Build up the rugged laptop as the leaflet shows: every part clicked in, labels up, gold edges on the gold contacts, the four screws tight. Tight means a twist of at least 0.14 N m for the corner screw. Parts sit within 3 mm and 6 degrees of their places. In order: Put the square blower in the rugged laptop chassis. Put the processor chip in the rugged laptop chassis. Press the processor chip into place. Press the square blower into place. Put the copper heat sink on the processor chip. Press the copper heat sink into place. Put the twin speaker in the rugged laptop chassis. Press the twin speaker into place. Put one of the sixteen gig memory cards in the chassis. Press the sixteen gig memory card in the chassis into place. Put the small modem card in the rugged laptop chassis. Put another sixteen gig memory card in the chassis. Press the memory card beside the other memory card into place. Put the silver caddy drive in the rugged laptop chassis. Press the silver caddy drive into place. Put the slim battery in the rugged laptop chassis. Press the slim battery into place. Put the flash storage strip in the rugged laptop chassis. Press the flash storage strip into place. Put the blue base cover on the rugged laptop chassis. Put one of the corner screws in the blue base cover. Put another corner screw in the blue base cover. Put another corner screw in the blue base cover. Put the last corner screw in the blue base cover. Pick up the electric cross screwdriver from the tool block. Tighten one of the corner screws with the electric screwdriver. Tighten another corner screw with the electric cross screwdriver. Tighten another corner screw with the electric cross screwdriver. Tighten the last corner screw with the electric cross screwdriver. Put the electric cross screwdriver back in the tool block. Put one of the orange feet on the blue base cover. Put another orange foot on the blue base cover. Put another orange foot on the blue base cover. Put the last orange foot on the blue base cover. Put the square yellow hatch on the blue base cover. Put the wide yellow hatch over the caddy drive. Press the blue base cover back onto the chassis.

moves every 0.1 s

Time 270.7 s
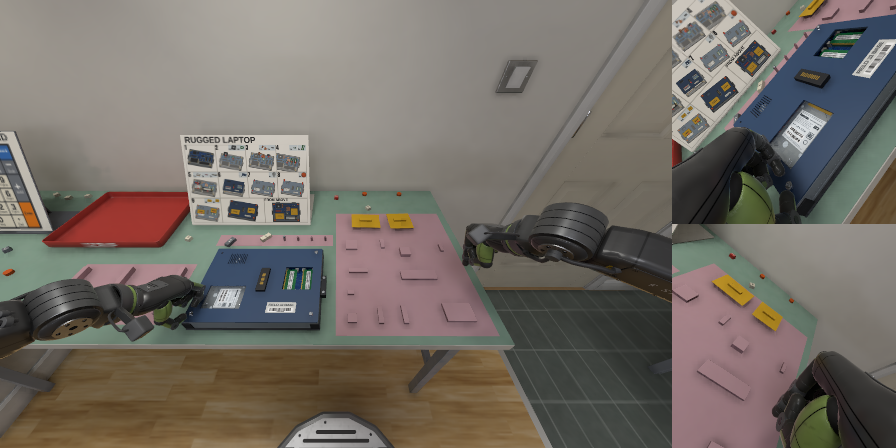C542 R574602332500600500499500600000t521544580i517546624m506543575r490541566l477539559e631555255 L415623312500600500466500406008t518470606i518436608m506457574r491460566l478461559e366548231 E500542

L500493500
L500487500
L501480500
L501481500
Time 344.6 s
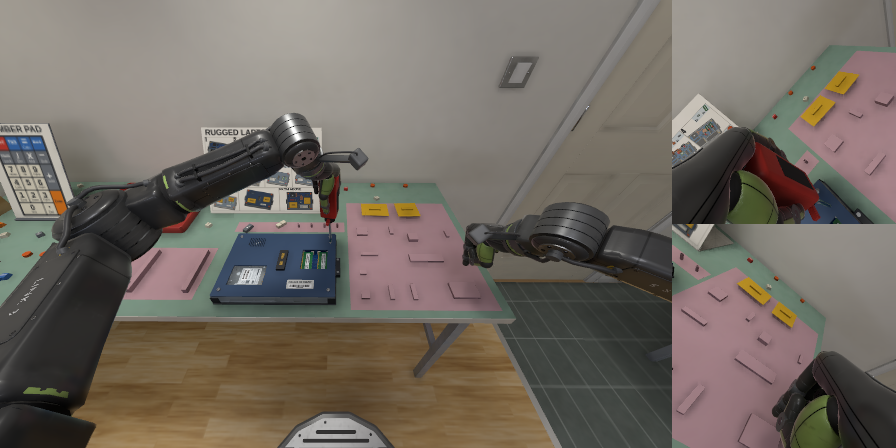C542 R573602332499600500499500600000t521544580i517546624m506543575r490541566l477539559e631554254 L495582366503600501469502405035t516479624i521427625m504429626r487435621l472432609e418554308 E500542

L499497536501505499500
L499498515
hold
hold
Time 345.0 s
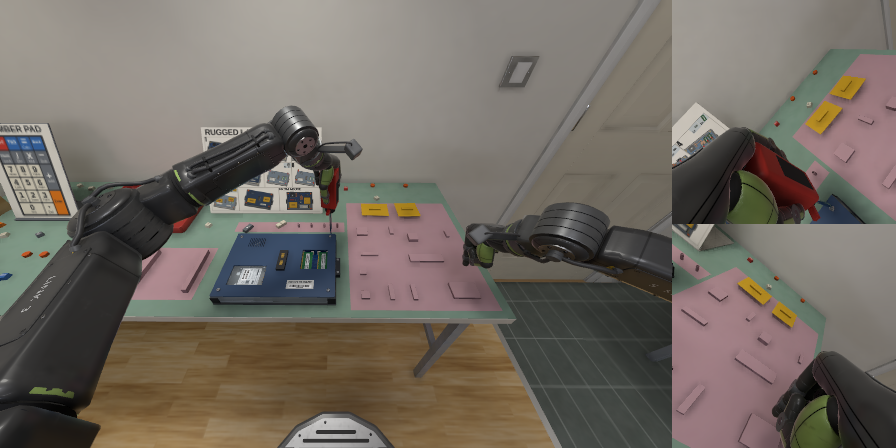C542 R573602332499600500499500600000t521544580i517546624m506543575r490541566l477539559e631554254 L495582373503600502466503406035t515479624i521427625m504429626r487435621l472432609e422555309 E500542

hold
hold
L499500500
L498502500t501460484r501503499
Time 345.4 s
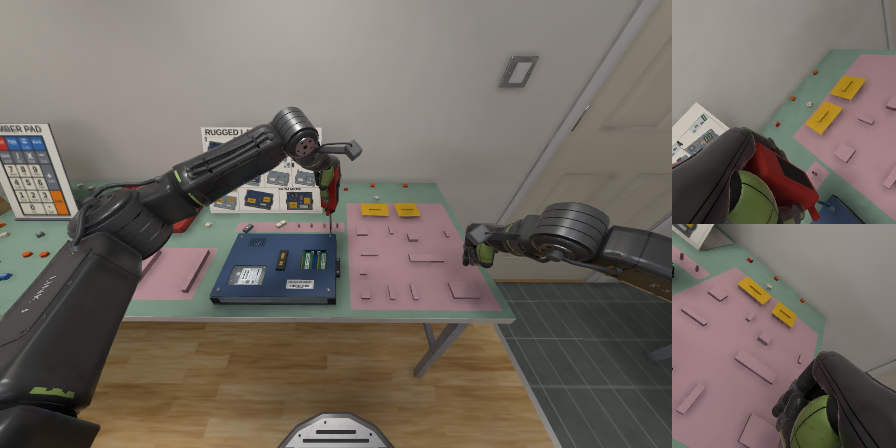C542 R573602332499600500499500600000t521544580i517546624m506543575r490541566l477539559e631554254 L495583373503600502466503406035t515479624i521427625m504429626r487435621l472432609e421555309 E500542

hold
L499498499500500500500
hold
Lr501505499
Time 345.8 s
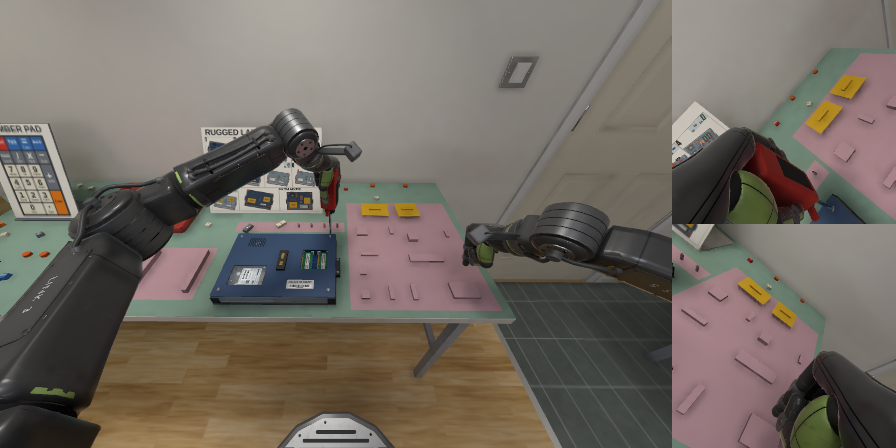C542 R573602332499600500499500600000t521544580i517546624m506543575r490541566l477539559e631554254 L495583373503600502466503406035t515479624i521428625m504429626r487435621l472432609e422555309 E500542

L499498498
hold
L498500499r501503499
L498503499500500501500
L499505498
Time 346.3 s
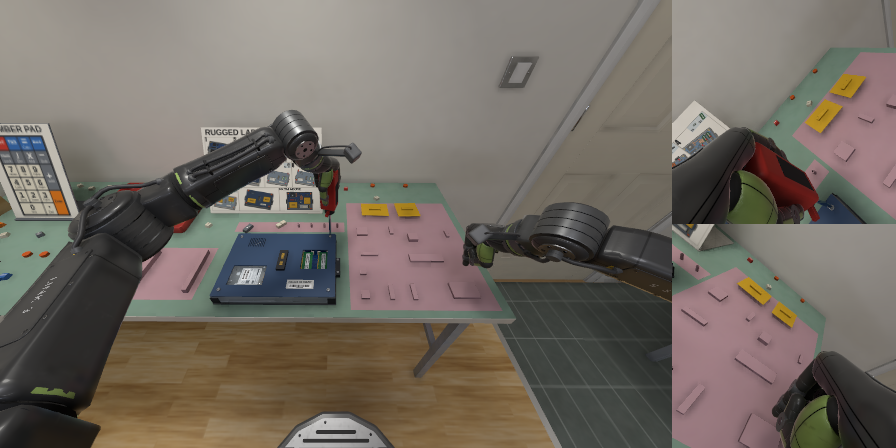C542 R573602332499600500499500600000t521544580i517546624m506543575r490541566l477539559e631554254 L495584373502600502466503406035t515479624i521428625m504429626r488434622l472432609e421556309 E500542

L499505498500500500500
L499505499r500505499
L499506499
L499505499
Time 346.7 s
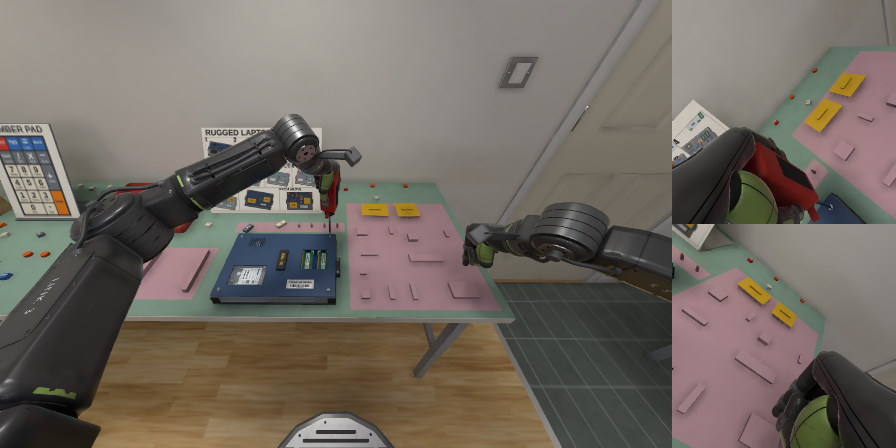C542 R573602332499600500499500600000t521544580i517546624m506543575r490541566l477539559e631554255 L495585373503600502466503406035t514479624i521428625m504429626r487435622l472432609e421556310 E500542

L498504499r501502499
L498503499
hold
L499502499r501505499
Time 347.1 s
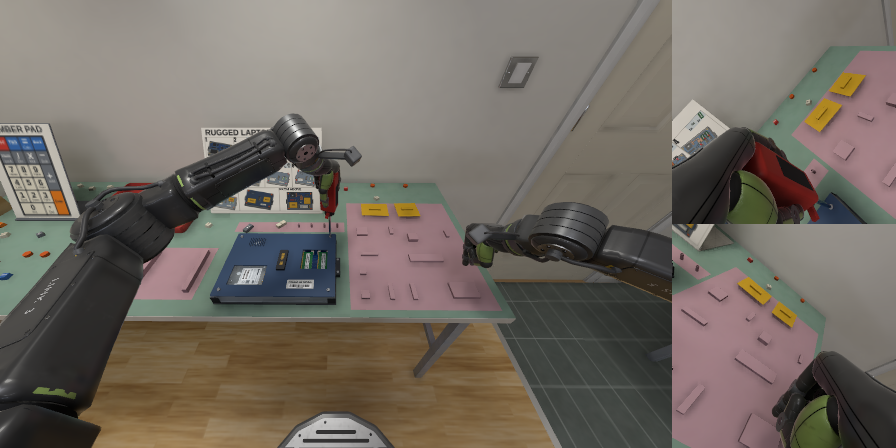C542 R573602332499600500499500600000t521544580i517546624m506543575r490541566l477539559e631554255 L495585373503600502466503406035t514479624i521428625m504429626r488434621l472432609e421556309 E500542

hold
hold
L499501498
hold
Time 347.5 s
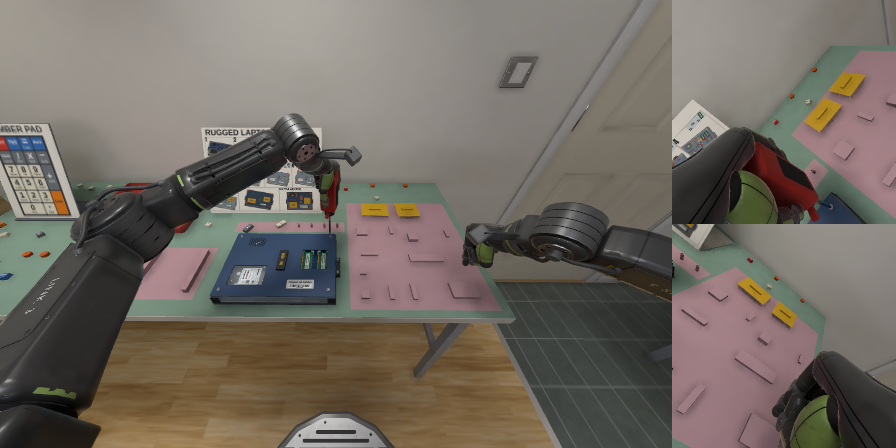C542 R573602332499600500499500600000t521544580i517546624m506543575r490541566l477539559e631554255 L495585373502600502466503406035t514479624i521428625m504429626r488434622l472432609e421556309 E500542

hold
L498501499
hold
hold
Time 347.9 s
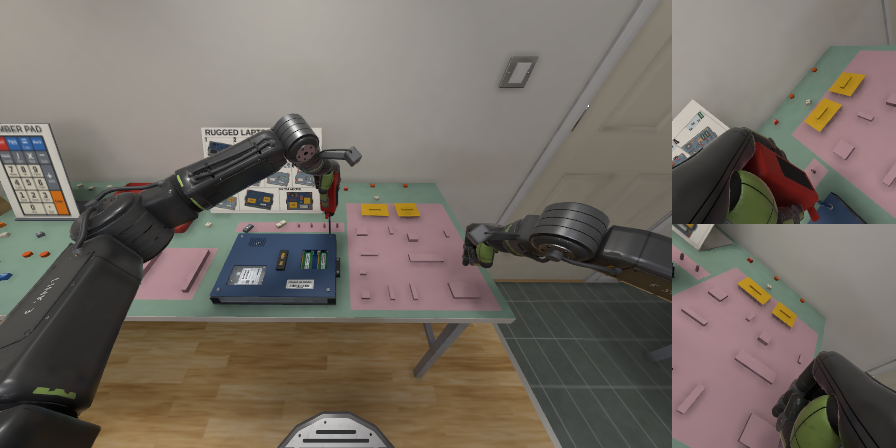C542 R573602332499600500499500600000t521544580i517546624m506543575r490541566l477539559e631554254 L495585373502600502466503406035t515479624i521428625m504429626r488434622l472432609e421556309 E500542

L499502499
hold
hold
hold
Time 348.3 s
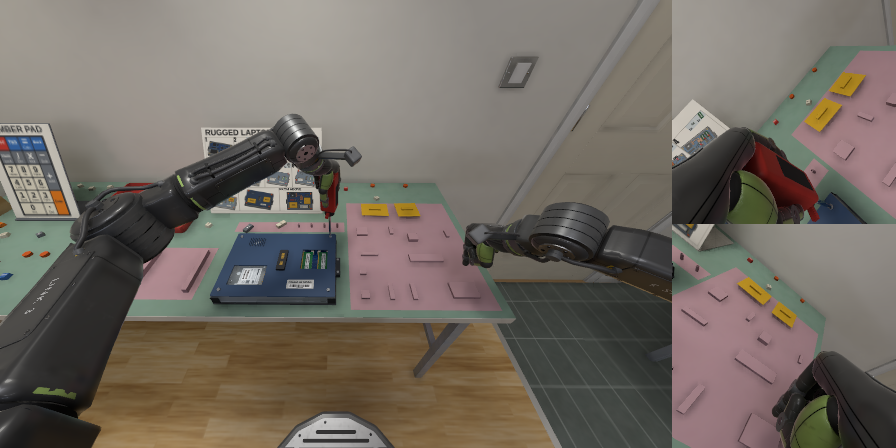C542 R573602332499600500499500600000t521544580i517546624m506543575r490541566l477539559e631554255 L495585373502600502466503406035t515479624i521428625m504429626r488434622l472432609e421556309 E500542

hold
L499503499
L499504499
hold
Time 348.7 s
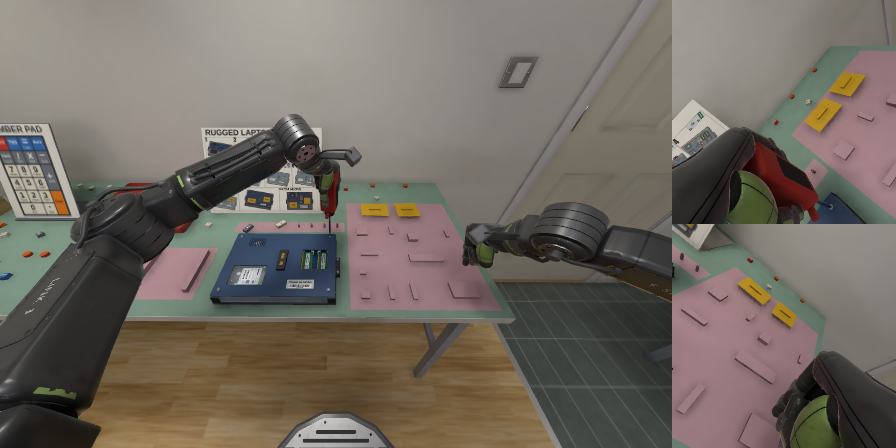C542 R573602332499600500499500600000t521544580i517546624m506543575r490541566l477539559e631554255 L495585373502600502466503406035t514479624i521428625m504429626r488434622l472432609e421557309 E500542

hold
hold
L499504499
hold
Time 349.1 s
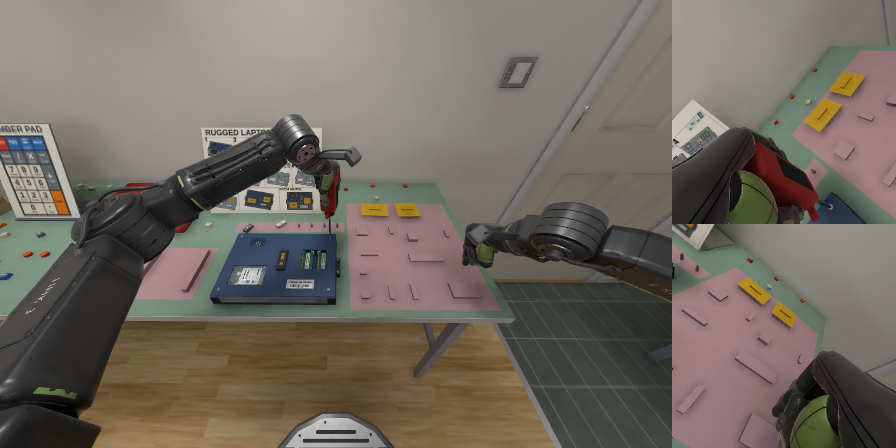C542 R573602332499600500499500600000t521544580i517546624m506543575r490541566l477539559e631554255 L495586373502600502466503406035t514479624i521428625m504429626r488434622l472432609e421557309 E500542

hold
L498505499
hold
hold
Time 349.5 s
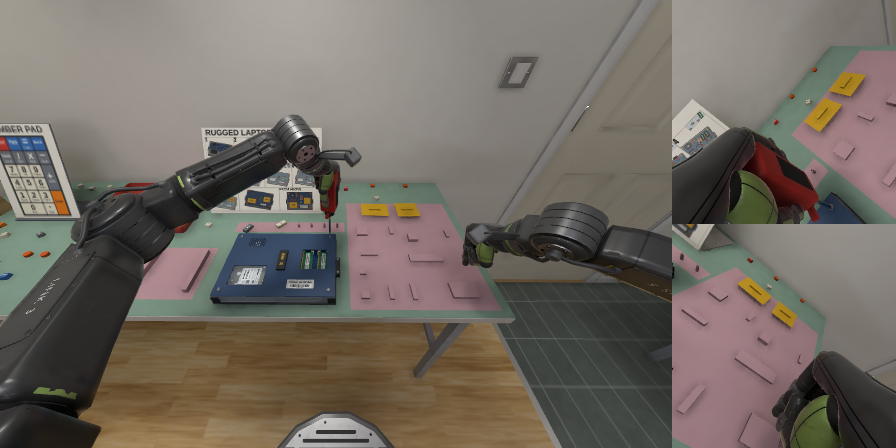C542 R573602332499600500499500600000t521544580i517546624m506543575r490541566l477539559e631554255 L495586373503600502466503406035t515479624i521428625m504429626r488434622l472432609e421557310 E500542

L499504499
hold
hold
hold
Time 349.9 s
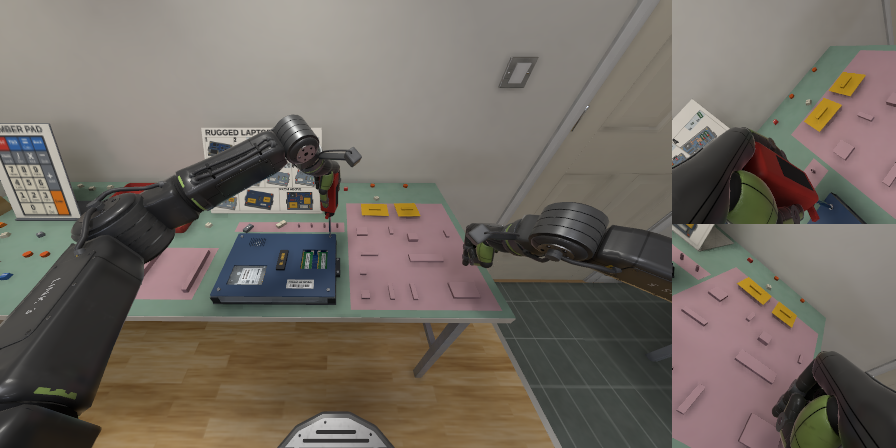C542 R573602332499600500499500600000t521544580i517546624m506543575r490541566l477539559e631554255 L495586373502600502466503406035t515479624i521428625m504429626r488434622l472432609e421557309 E500542

L499504498
hold
hold
L498505499
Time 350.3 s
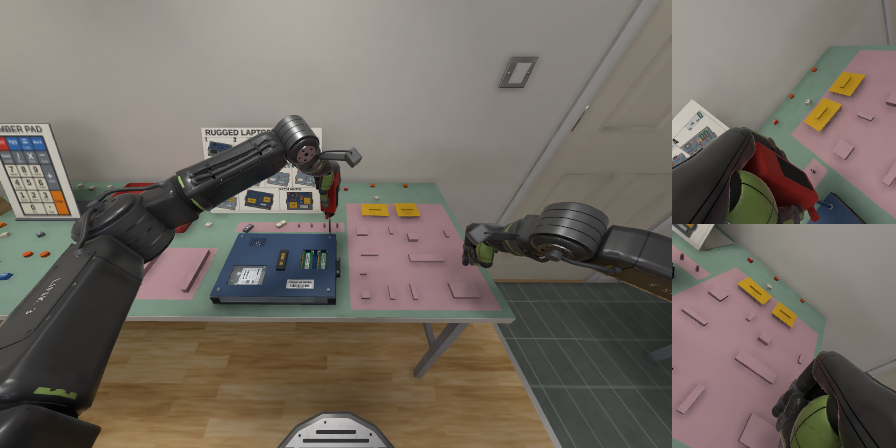C542 R573602332499600500499500600000t521544580i517546624m506543575r490541566l477539559e631554255 L495586373502600502466503406035t514479624i521428625m504429626r488434622l472432609e421557309 E500542

hold
hold
hold
L499504499
